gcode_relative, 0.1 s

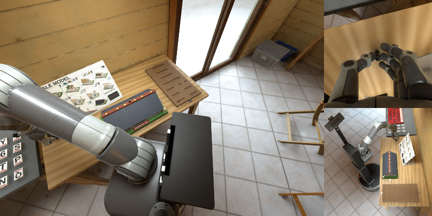R 682 -95 27, 6 -11 -99, 46 -88 13, 10, tips 0 -18 176, 30 14 178, 0 15 178, -30 14 178. Base. Head -80 57. Camera -48 87 810, 9 -54 -83, -99 -17 0

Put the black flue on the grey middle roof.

G91 G1 X0.0 Y0.0 Z0.0 A0.0 B0.0 C0.0 S0.0
M100 (thumb) 0.0 3.1 -0.9
M100 (index) 0.0 -1.2 0.0
M100 (ring) 0.0 -1.6 0.1
